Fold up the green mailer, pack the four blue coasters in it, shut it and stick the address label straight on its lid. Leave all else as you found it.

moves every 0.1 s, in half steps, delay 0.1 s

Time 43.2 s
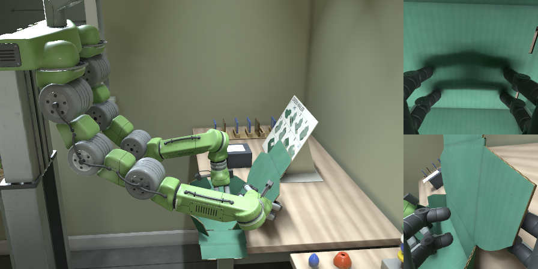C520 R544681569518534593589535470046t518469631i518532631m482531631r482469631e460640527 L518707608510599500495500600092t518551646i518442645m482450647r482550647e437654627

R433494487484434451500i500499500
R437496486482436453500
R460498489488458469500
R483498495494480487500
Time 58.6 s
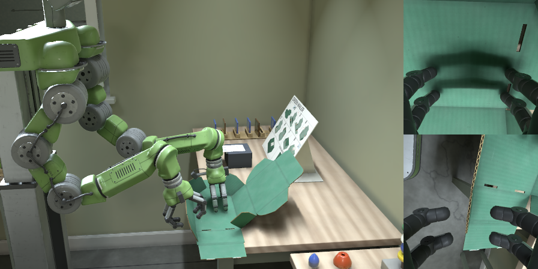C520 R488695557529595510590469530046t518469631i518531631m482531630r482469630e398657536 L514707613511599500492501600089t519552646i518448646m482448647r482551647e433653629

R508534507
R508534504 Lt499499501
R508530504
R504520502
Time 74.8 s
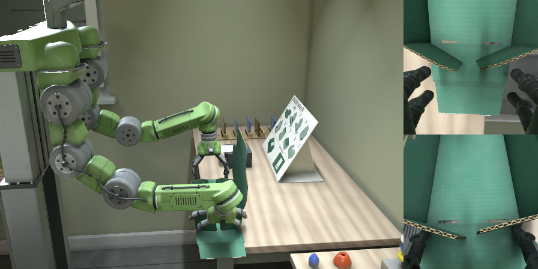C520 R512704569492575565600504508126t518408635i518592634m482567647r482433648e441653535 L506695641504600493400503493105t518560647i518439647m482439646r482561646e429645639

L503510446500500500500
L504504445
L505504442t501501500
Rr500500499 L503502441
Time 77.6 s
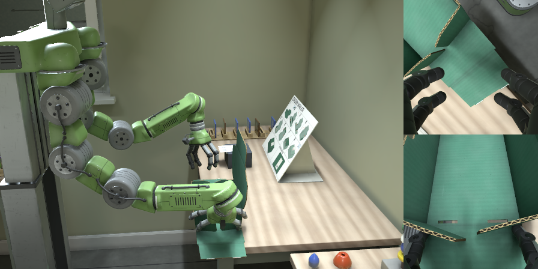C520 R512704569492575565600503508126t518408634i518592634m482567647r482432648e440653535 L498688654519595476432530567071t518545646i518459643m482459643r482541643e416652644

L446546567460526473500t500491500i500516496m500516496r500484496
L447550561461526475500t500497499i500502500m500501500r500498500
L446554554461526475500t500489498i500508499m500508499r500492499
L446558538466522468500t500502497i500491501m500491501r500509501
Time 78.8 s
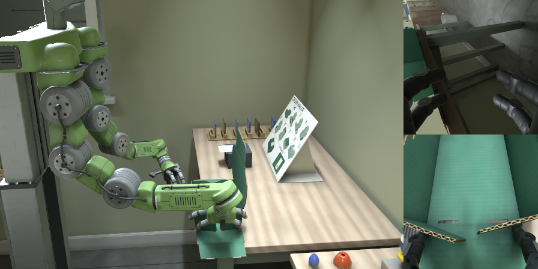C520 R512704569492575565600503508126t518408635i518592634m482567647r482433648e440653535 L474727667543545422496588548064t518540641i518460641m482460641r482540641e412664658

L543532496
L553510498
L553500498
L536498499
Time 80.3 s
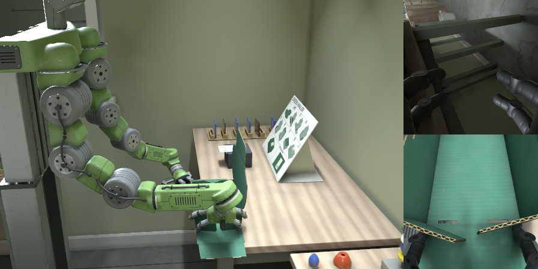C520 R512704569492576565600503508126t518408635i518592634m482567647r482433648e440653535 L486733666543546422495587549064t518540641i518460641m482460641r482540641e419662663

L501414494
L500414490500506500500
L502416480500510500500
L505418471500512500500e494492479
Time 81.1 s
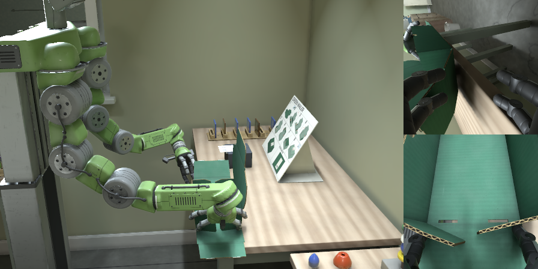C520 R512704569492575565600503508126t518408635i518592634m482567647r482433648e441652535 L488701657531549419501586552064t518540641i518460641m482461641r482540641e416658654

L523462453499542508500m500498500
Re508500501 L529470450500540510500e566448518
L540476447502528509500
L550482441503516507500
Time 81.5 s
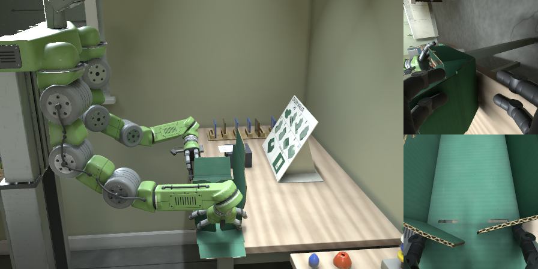C520 R512704570492576565600503508126t518408635i518592634m482567647r482433648e440652535 L492694648505550414509586550064t518540641i518460641m482460641r482540641e429649657

L550488441505506506500m500498501
R493514501499498508500 L547488444507500502500
L538488446510492500500
L530488448514488499500
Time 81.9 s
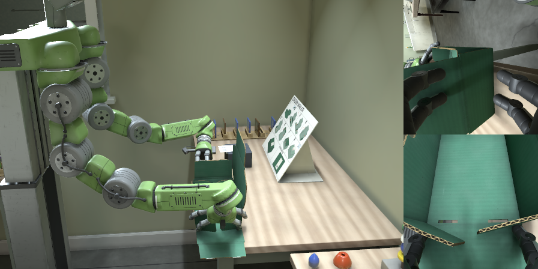C520 R512704570492576565600503508126t518408635i518592634m482567647r482433648e440653535 L501691638499553415509585552064t518540641i518460641m482460641r482540641e434649655

L522492444521484501500
L517496445527484501500
L510498461520488499500
Li500499501m500499500
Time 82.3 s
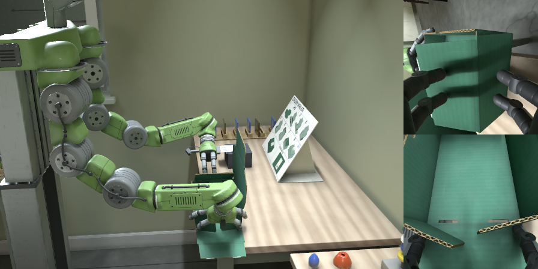C520 R512704569492576565600503508126t518409635i518592634m482567647r482433648e441652535 L507690626507566425502575566063t518540641i518461641m482459642r482540641e429653647

Lm500501499
hold
L502502499503500500500i500499501
L502506493517498502500
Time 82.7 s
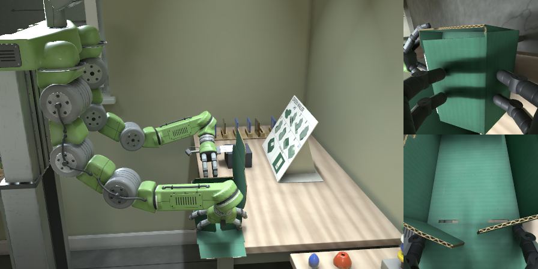C520 R512704569492576565600503508126t518409635i518592634m482567647r482433648e441652535 L507690625508567426502574567064t518540641i518460641m482460641r482540641e429653647

L503510487534494504500
L501512486544494503500
L503512487545494502500
L504516489545496502500
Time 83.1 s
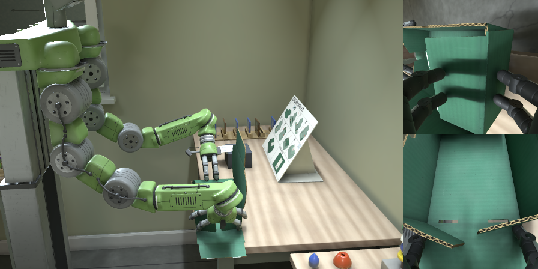C520 R512704569492576565600503508126t518409635i518592634m482567647r482433648e441652535 L507692624509582443499557582065t518540641i518459641m482460641r482540641e427653642

L502520490545496502500
L501522494545496502500i500501500
L500522497544496503500t500498497i500503496m500503496r500497496
L500518500534498504500t500494493i500501499m500505493r500495493
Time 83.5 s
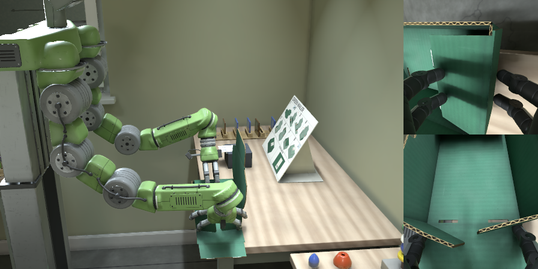C520 R512704569492576565600503508126t518409635i518592634m482567647r482433648e441652535 L508696623509594468496532594065t518540641i518459642m482460641r482540641e427654638

L501514502523498502500t500495494m500505493
L501512504517498502500i500500502m500505493r500496493
L501510507515500503500t500499498m500505495r500496495
L501510507515500503500t500499498m500505497r500495497
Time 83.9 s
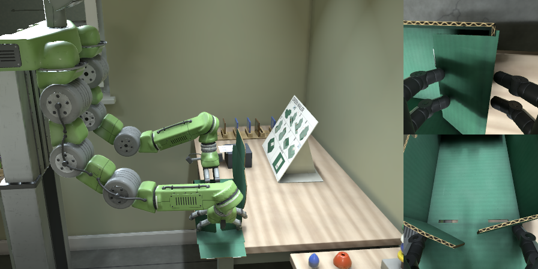C520 R512704569492576565600503508126t518409635i518592634m482567647r482433648e441652535 L508699624507599488494513599060t518535635i518459640m482467632r482533633e429653635

L499510506515500503500t500498497m500504499r500495499
L499510506511498501500t500497497m500505500r500495500
L499510506508500501500t500497498m500500501r500495500
L498510507506500501500t500497499m500499500r500495500
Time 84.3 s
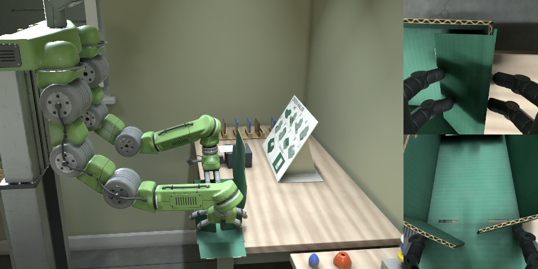C520 R512704569492576565600503508126t518409635i518592634m482567647r482433648e441652535 L508701625505600496493505600057t518533632i518460641m482471630r482529631e430653634

L498510507506500501500r500495500
L498510507t500498500r500495500
L499510506503500500500t500498500r500495500
L499510506m500500501r500495500
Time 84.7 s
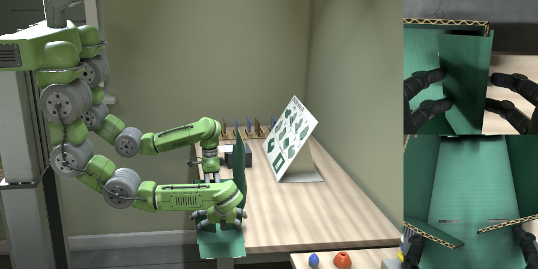C520 R512704569492576565600503508126t518409635i518592634m482567647r482433648e441652535 L508703627505600500493501600053t518530631i518460641m482469630r482522631e429654634

L499510506t500494500r500495500
L499510506t500494500r500495500
L499508506r500495500
L499508506t500497500r500495500
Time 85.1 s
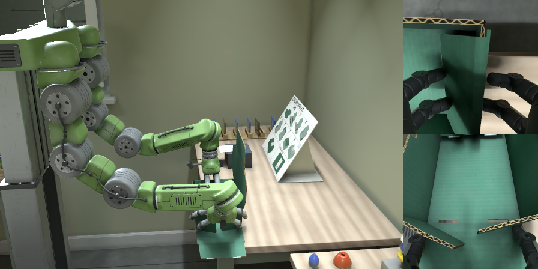C520 R512704569492576565600503508126t518409635i518592634m482567647r482433648e441652535 L508704627505600500493500600048t518525631i518460641m482468631r482517631e429655634

L499508506503498500500r500495500
L498510504r500501500
L500510503504500499500t500503499i500505499m500504499r500498498
L500510503506500501500t500498497i500515497m500511496r500491494
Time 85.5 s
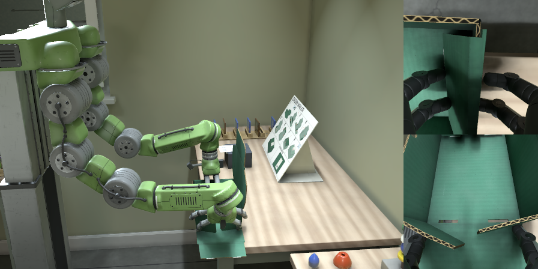C520 R512704569492576565600503508126t518409635i518592634m482567647r482433648e441652535 L508706628505600501493499600045t518522631i518460641m482468631r482513631e429655634

L500506503t500492495i500526493m500519492r500483490
L500504503t500488494i500529490m500523490r500481488
Li500523492m500519492
Lt500496499i500517494
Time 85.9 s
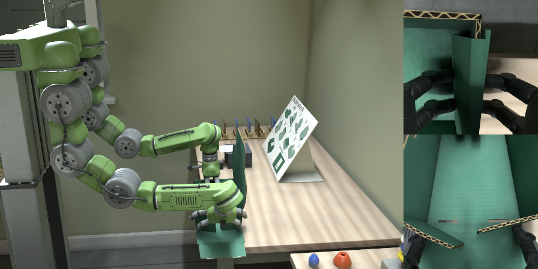C520 R512704569492576565600503508126t518409635i518592634m482567647r482433648e441652535 L508707629505600504492496600017t518514625i518480637m482481626r482508627e429655634

Lt500495501i500509493m500513496r500481491
Lt500492500i500509485m500514495r500478490
Lt500493499r500478489
L499500496i500508488m500514493r500478487
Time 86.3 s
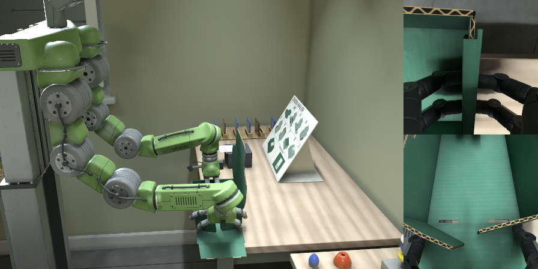C520 R512704569492576565600503508126t518409635i518592634m482568647r482433648e441652535 L508707630505600504492496600005t518507626i518486630m482485627r482506628e429655634

Li500507494m500515492r500478486
Lt500497497i500506495m500515491
Li500506496r500478485
Ri500498501m500499501 Lm500516491
R493510501i500499500m500499500 Li500506497
R493506501t500499500i500501500m500501500r500499500
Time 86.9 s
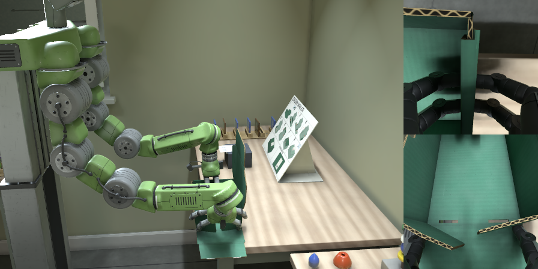C520 R512704569492576565600504508126t518409635i518592635m482568647r482433648e441652535 L508707630505600504492496600005t518507625i518485627m482485627r482506629e429655634

R494502499t500498499i500502499m500501500r500498500 Li500505498
R496498498t500497497i500503498m500502500r500497500 Lm500516490r500478484
R496494498t500497497i500503498m500503500r500497500
R498492494497500503500t500494495i500508495m500509498r500491497
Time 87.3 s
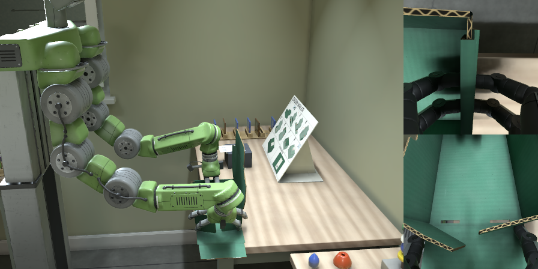C520 R512703569490576565599506508126t518406633i518594634m482570646r482430648e441652535 L508707629505600504493497600006t518506625i518485628m482484627r482505629e429655634

R499492480485500497500t500492493i500511493m500522489r500480488 Li500504499r500478484
R502492465471500490500t500494495i500510492m500525485r500476485 Lm500517489
R505492455462500487500t500499499i500505497m500519488
R505492455463500489500t500502501i500501500m500509493 Lm500518489
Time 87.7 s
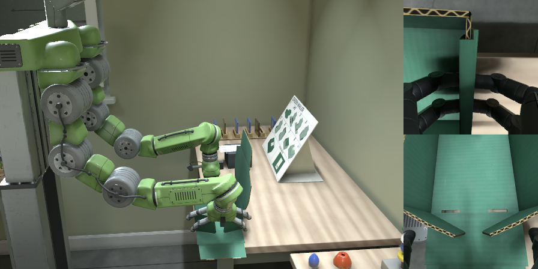C520 R513702562494586551600503507126t518400628i518603628m482594634r482408635e439651536 L508707629505600504493497600006t518506625i518484629m482484627r482505629e429655634

R503496472477500493500t500504503i500499501m500503498 Lm500518488r500478483
Rt500504503r500498499 Li500504499
R499500498i500496502
Ri500496502 Li500504500
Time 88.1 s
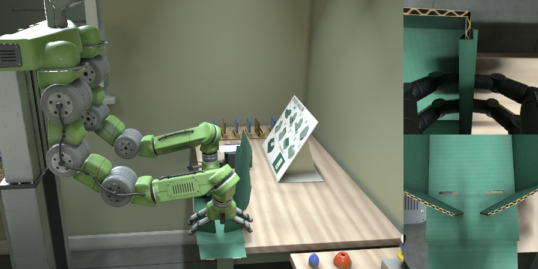C520 R513702558497591542600500507126t518404631i518602629m482597632r482404632e438651536 L508707629505600504493497600006t518506625i518484629m482484627r482505629e429655634

Ri500495503
Lr500478482
Rt500501501i500497502m500498501r500502501 Lt500497498
Rt500506506i500492506m500493505r500507505 Lm500518487
Rt500515511i500485510m500485510r500515510
Rt500519513i500480512m500481512r500519512 Lm500519487
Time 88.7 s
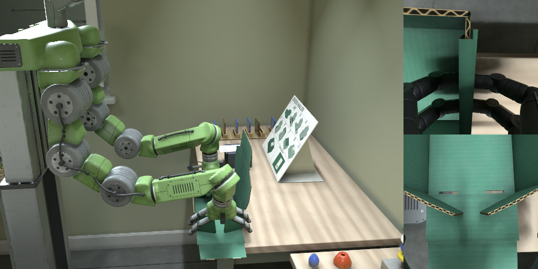C520 R513702558497591542600500507126t518408634i518593635m482593635r482407635e438651536 L508707629505600504493497600005t518506625i518484629m482484627r482505629e429655634

Rt500516510i500483510m500483510r500517510 Lr500478481
hold
hold
hold
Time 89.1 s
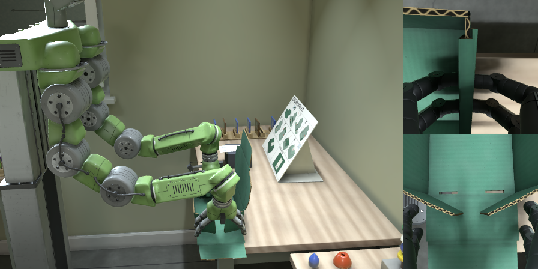C520 R513702558497591542600500507126t518425646i518576645m482576645r482424645e438651536 L508707629505600504493497600005t518506625i518484629m482484627r482505628e429655634

R498498501497500500500i500498501m500498501r500502501e500490503 Lm500519486e500486500
R498494501485500497500t500506500i500493500m500493500r500507500
R498486501473500496500t500511500i500488500m500488500r500513500 Lr500477480
R497486503468500495500t500511500i500489500m500489500r500511500
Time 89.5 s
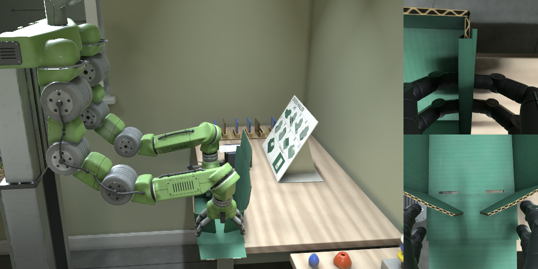C520 R513701558498593536600500507124t518430647i518570647m482570647r482430647e437650538 L508707629505600504493497600005t518506625i518484629m482484627r482505628e429653634

R500482503467500494500t500502501i500496501m500496501r500504501
R498484504467500494500t500510502i500484503m500483503r500516503
R498484507467500494500t500499500i500499500m500499500r500501500
R496492527479500496500t500500499
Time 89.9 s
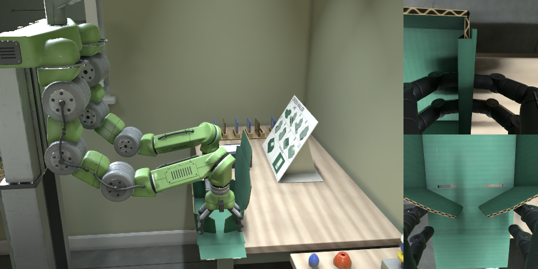C520 R513698558502599514600497507101t518440648i518557649m482557649r482444649e436649542 L508707629505600504493497600005t518506625i518484629m482483627r482505628e429654634

R495498548492500499500t500499499i500500499m500499499r500501499
R496502555t500513501i500482500m500482500r500518500 Li500504499
R495502558t501512501i500484501m500484501r500516501
R494502556t501507500i500493500m500494500r500506500 Lm500519486
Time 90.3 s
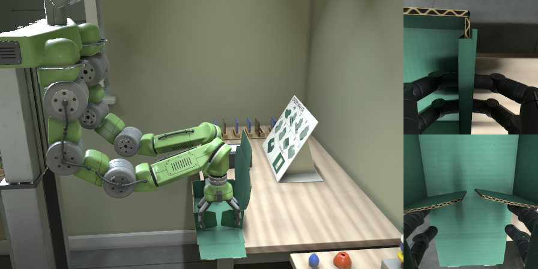C520 R513698566503600506600497507089t518445648i518550648m482549648r482451648e437648545 L508707629505600504493497600005t518506625i518484629m482484627r482505628e429654634

R494500556t501498499i500505500m500505500r500495500
R494500553t500494499i500510499m500509499r500491499
R495500551t500494499i500510499m500509499r500491499
R495500532t500495499i500508499m500507499r500492499 Lr500477479
